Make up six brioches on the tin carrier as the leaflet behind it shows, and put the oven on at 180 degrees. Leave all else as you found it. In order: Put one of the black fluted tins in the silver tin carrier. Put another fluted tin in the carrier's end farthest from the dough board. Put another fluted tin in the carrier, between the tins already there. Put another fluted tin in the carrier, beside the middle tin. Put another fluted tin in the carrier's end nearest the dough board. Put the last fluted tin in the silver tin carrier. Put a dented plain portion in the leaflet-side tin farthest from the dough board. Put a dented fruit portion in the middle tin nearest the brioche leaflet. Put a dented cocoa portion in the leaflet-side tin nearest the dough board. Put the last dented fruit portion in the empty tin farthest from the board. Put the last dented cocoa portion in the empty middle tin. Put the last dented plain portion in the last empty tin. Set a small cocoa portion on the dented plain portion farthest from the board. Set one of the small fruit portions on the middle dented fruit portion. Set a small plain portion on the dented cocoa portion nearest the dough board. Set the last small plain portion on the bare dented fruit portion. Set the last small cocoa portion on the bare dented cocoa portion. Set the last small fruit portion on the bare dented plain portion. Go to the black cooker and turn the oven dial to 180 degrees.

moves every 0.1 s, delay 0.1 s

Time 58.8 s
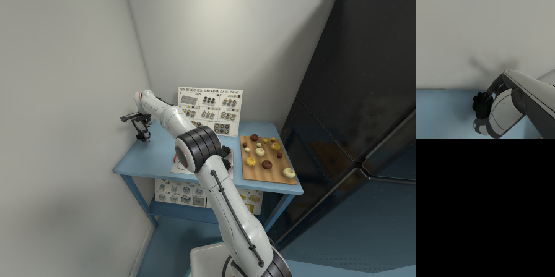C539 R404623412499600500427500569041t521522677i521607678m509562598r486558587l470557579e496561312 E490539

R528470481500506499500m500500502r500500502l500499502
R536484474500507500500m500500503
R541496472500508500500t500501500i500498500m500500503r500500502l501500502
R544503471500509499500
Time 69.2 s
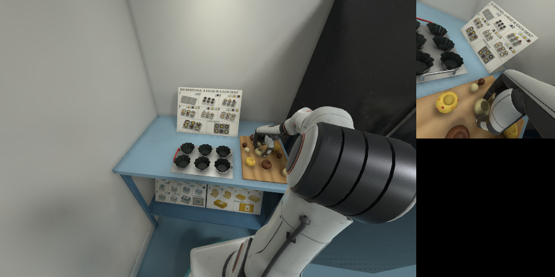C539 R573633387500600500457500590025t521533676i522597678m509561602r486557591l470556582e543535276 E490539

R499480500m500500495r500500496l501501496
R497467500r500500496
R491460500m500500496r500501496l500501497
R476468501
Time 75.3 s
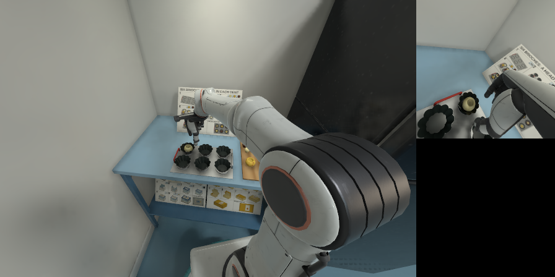C539 R486616391499600501459499591040t521524676i521609678m509562605r486557594l470555584e534534266 E490539

R553501484500502500500
R553502483
R553502483499502499500
R553502484
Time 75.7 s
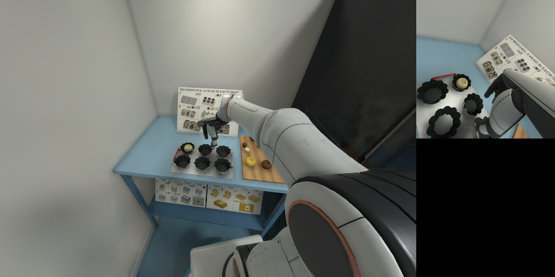C539 R509616385498600501461498592040t521524676i521609678m509562605r486557594l470555584e536534255 E490539

R552502484499502499500
R553502484499502499500
R553502483499502499500
R552502484499502499500
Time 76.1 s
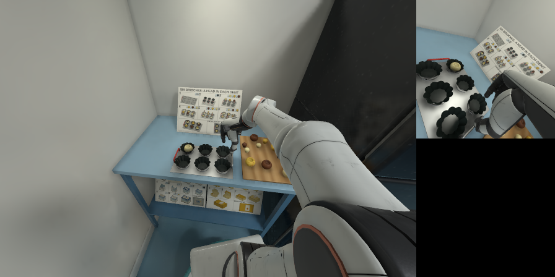C539 R529617379498600501463498593040t521524676i521609678m509562605r486557594l470555584e534535249 E490539

R552502484499502498500
R546502486498502498500
R538502488
R529502492499501499500
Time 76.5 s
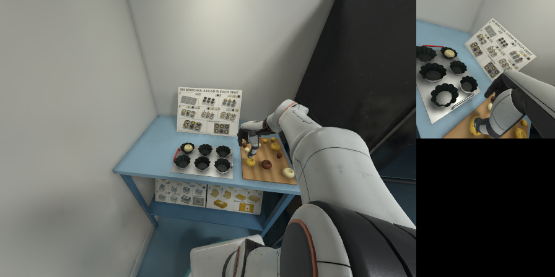C539 R551618372499600501466499594040t521524676i521609678m509562605r486557594l470555584e529535249 E490539

R519502495
R509501497
hold
hold
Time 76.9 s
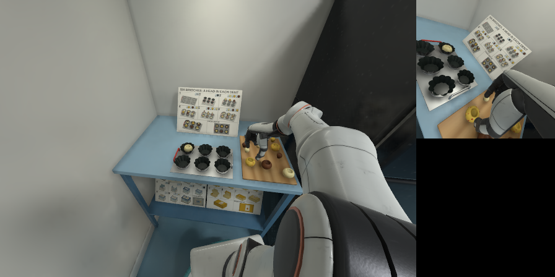C539 R556618370499600501467499594040t521524676i521609678m509562605r486557594l470555584e529535250 E490539

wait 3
R500500500
hold
hold
R500506499
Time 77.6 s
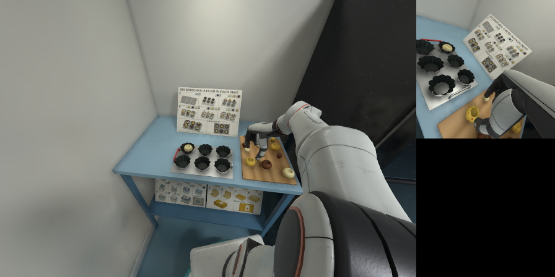C539 R556618370500600500467499594040t521524676i521609678m509562605r486557594l470555584e529535250 E490539

R499513497
R499518496
R500521497500500499500
R500522498
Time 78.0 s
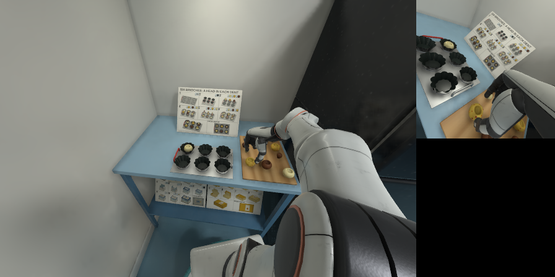C539 R556624369500600500467500594040t521524676i521609678m509562605r486557594l470555584e529535250 E490539

R500520498
R500516499500501500500
R500511500t500504500i500498500
R500505499500500500500t500509500i500492500
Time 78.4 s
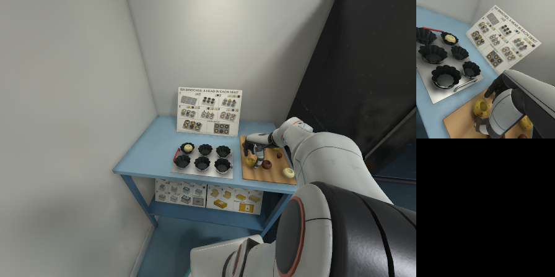C539 R556633369500600500467500594039t521524676i521609678m509562605r486557594l470555584e530534252 E490539

Rt500513500i500488500
Rt500511500i500488500
R500499500t500499500i500499500
Rt500501499i500497499m500500499r500500498l500500499
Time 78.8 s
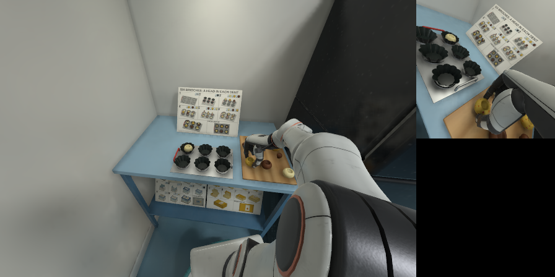C539 R556633369500600500467500594026t521534677i521601679m509561605r486557594l470555584e530534252 E490539

Rt501504499i501495499m500500495r500500496l500500496
R500498500t500507499i500494499r500500496l501500496
R500491500m500500495r500500496l501501496
R500481500t500506499m500500496r500500496l501501496
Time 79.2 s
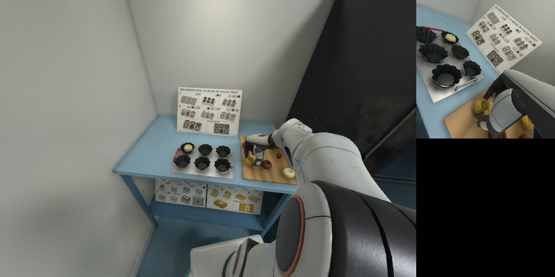C539 R556632369500600500467500594025t521534676i521599678m509562599r486557589l470556580e530534252 E490539

R499470500i500494499m500500496r500500496
R495462502i501494499m500500496r500501496l500501497
R481467508m500500496r499501497l500501497
R466479514
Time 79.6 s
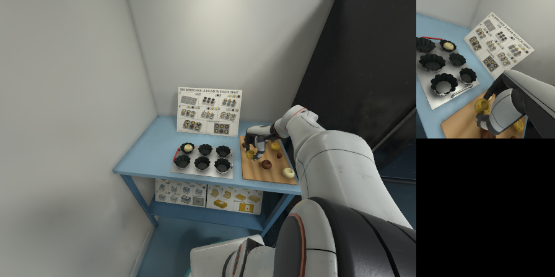C539 R552618371500600500467500595024t521534676i522599678m509562594r486557584l470557576e529535248 E490539

R458491517m500502498r499502498l500501498
R456498518
R454502518
R454503518r500501499
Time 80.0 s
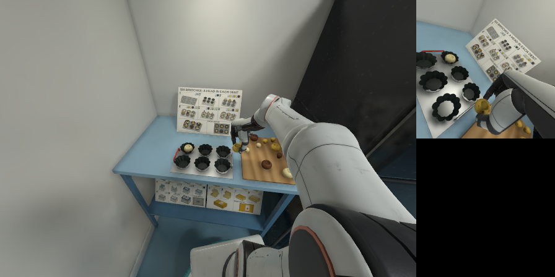C539 R535616377501600499467501594025t521535676i522598678m509563592r486559582l469558574e532535248 E490539

R454503518501499501500
R454502518
R455502518
R457502517
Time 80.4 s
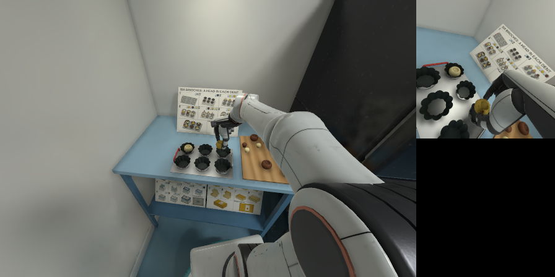C539 R513617386501600499467501594025t521535676i522598678m509564592r486560582l469558574e535534256 E490539

R462503515
R469502512
R479501508
R487500505
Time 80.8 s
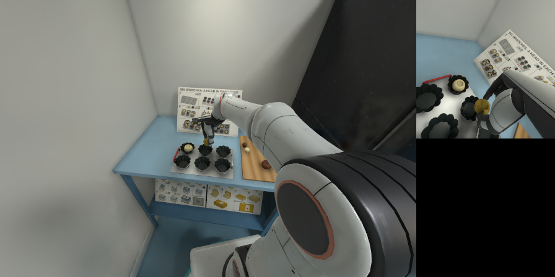C539 R499618391501600499467501594024t521535676i522598678m509564592r486560582l469558574e535534263 E490539

R494500502
R498500500
hold
hold
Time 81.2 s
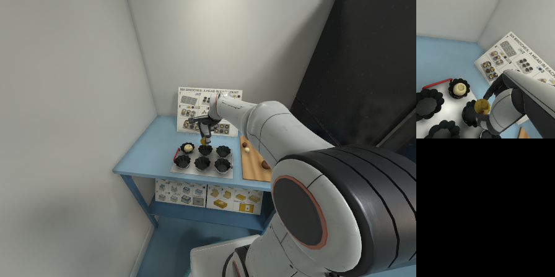C539 R497618392500600500466500594024t521535676i522598678m509564592r486560582l469558574e534534264 E490539

hold
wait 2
R502499499
hold
hold
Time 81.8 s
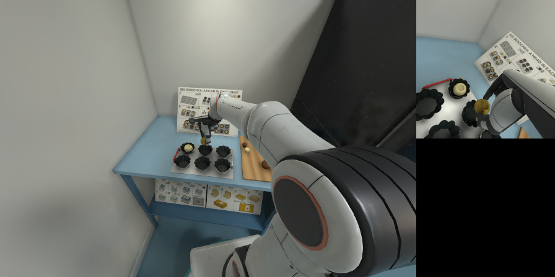C539 R497618392500600500466500594024t521535676i522598678m509564592r486560582l469558574e535534264 E490539

hold
R501507500
R502516500500500499500
R502521500
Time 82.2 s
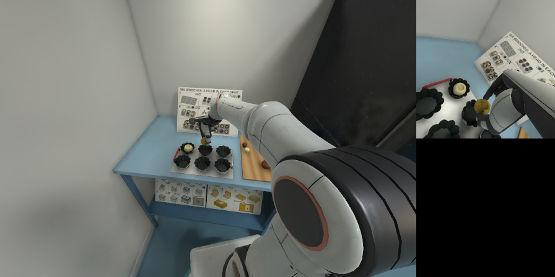C539 R497619392500600500466500594024t521535676i522598678m509564592r486560582l469558574e534534265 E490539

R501520499
R501517499
R501511499
R500505499t500501500i500499500
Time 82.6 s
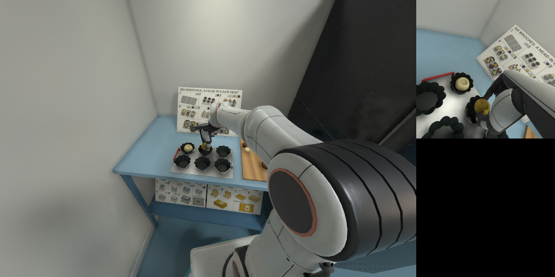C539 R498629393501600500466500594024t521535676i522598678m509564592r486560582l469558574e534534267 E490539

Rt500499500i500501500
Rt500498500i500501500
Rt500498500i500502500
Rt500497500i500504500m500500501r500500501l500500501
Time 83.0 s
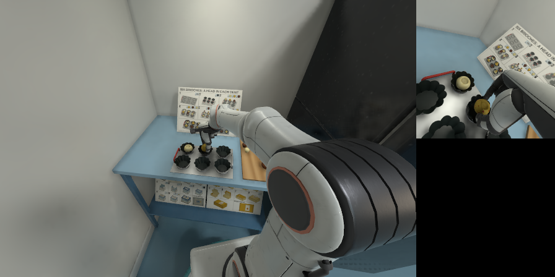C539 R497630392501600500466500594026t521534676i522599678m509564592r486560582l469558574e534534267 E490539

Rt500495500i500506500m500499507r500497504l500498505
Rm500498510r500496505
Rt500496500m500499509r500497505l500499502
Ri499502500m500500506r500500503l501498504
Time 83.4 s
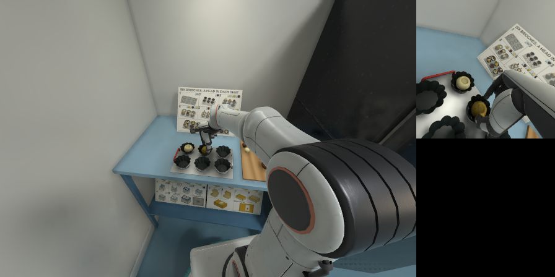C539 R497630392501600500466500594032t521529676i522604678m509562599r486557586l469556578e534534267 E490539

Rr500500503
Rm500500502r500500503l501499504
Rr500500503
Rl501501502
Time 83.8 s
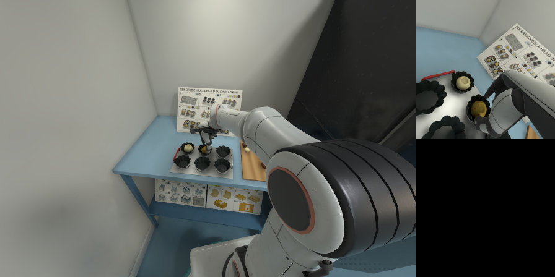C539 R497630392501600500466500594035t521527676i521606678m509562605r486556591l470555582e534534267 E490539

Rr500501502
R501498500r500501502l500501502
R501490500l500500501
R502481499t500497500i500503500
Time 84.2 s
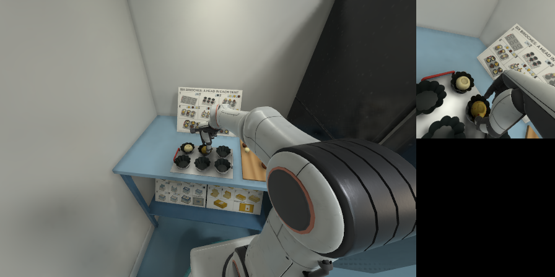C539 R498629393501600500466500594035t521527676i521606678m509562605r486557593l470556584e534534267 E490539

R508470496
R517465494500500501500
R531474489500501501500
R543490485499502500500
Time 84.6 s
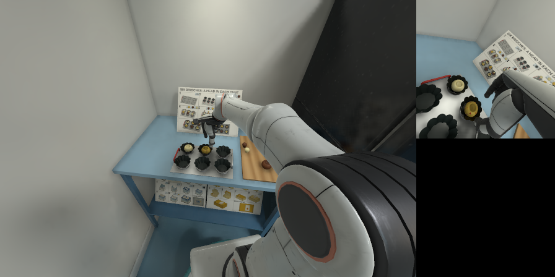C539 R503616391500600501467499594039t521525676i521609678m509562605r486557594l470555585e535534262 E490539

R549498483499502500500
R550501482499502500500
R551502482499502500500
R550502483499502499500
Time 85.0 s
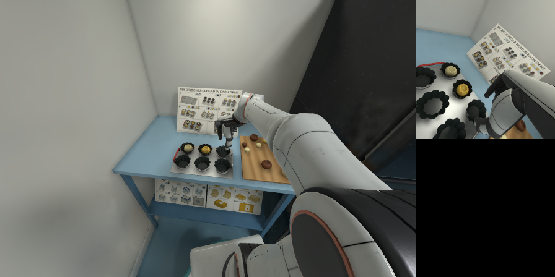C539 R526616383499600501470499595039t521525676i521609678m509562605r486557594l470555585e534534251 E490539

R550502483499502499500
R550503482499502499500
R549503483499502499500
R550503482499502499500
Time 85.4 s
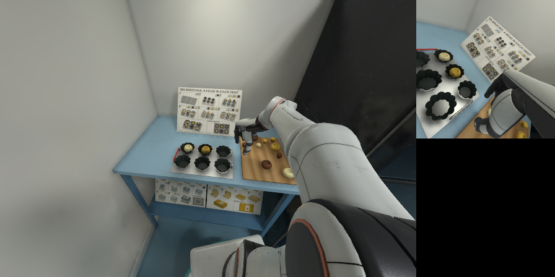C539 R548617375499600501472499596039t521525676i521609678m509562605r486557594l470555585e530535249 E490539

R549503483499502499500
R548502483499502499500
R542502485499502499500
R536502488
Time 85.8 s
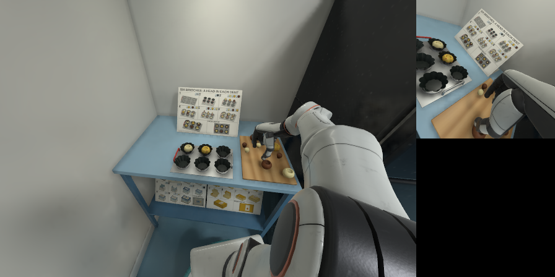C539 R568618368499600501475498597040t521525676i521609678m509562605r486557594l470555585e528535252 E490539

R526502491498501499500
R517502494
R508500497499501499500
hold
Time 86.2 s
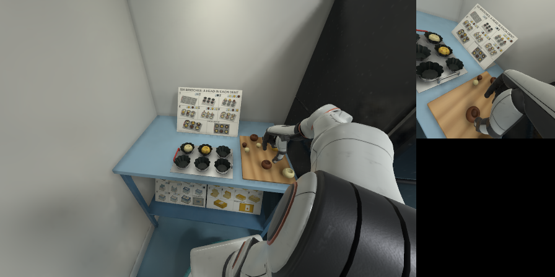C539 R576618366499600500476500597040t521525676i521609678m509562605r486557594l470555585e529534254 E490539

hold
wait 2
R500500500
R499500500
hold
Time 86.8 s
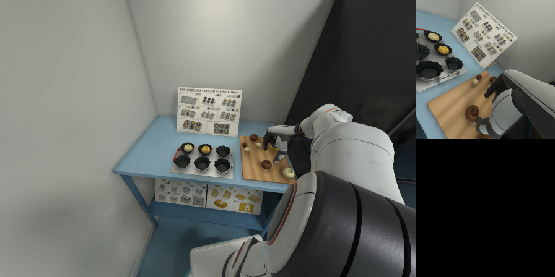C539 R576618366500600500477500597040t521525676i521609678m509562605r486557594l470555585e529534254 E490539

hold
hold
R500506498
R499512497
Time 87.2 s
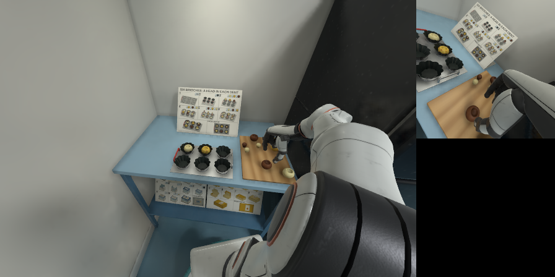C539 R576618366500600500477500597040t521525676i521609678m509562605r486557594l470555585e529534254 E490539

R499518497
R499521497
R500522497
R500520498
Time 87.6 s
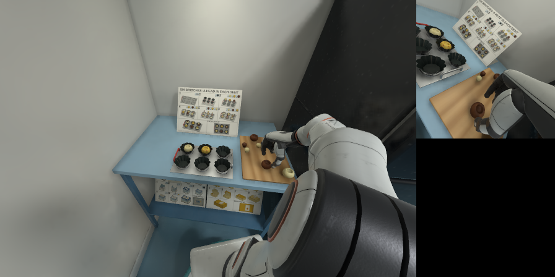C539 R576628364500600500476500597040t521525676i521609678m509562605r486557594l470555585e530534255 E490539

R500516499
R500511500t500503500i500498500
Rt500509500i500492500
Rt500512500i500488500
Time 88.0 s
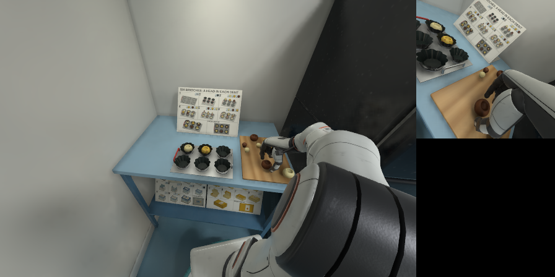C539 R576633364500600500476500597034t521528676i521606678m509562605r486557594l470555585e531534257 E490539

Rt500511500i500488500
Rt500498500i500499500
Rt501501500i501497499m500500498r500500498l500500498
Rt501503499i501496499m500500495r500500496l501500496
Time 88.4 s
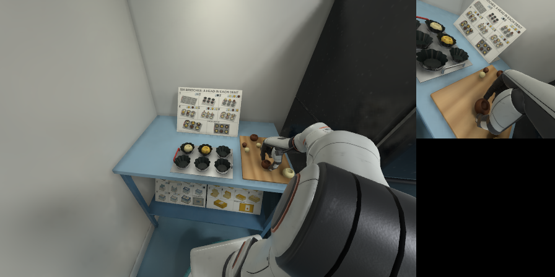C539 R576633364500600500476500597027t521533676i521600678m509562605r486557594l470555585e531534256 E490539

R500498499t500506499i500494499r500500496l501501496
R500490499m500500495r500500496l501501496
R499480500m500500496r500500496l501501496
R497467502500500499500t500505499m500500496r500501496
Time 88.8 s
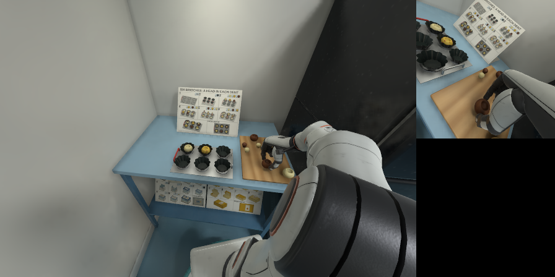C539 R576629364500600500477500597025t521534676i521598678m509562598r486557587l470556579e530534255 E490539

R492459505i501495499m500500496r500501496l500501497
R477468511m500500496r500501497l500501497
R462484518
R455496522m500501498r499502498l500501498
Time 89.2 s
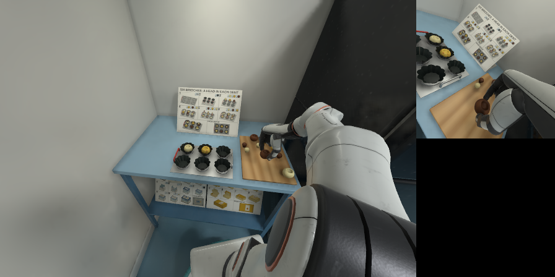C539 R566616369501600500477501597024t521535676i522598678m509562593r486558583l470558575e528535250 E490539

R452500523
R452503522
R453503522
R453503522
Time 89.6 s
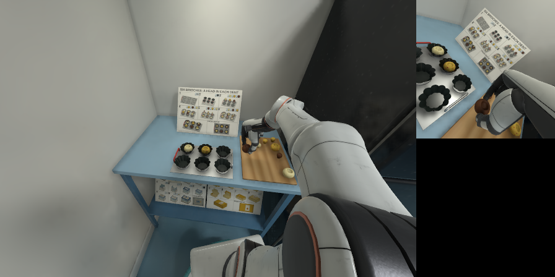C539 R545617379501600499477501597024t521535676i522597677m509563592r486559582l469559574e532534250 E490539

R453502522
R459502519
R467502516
R475502511
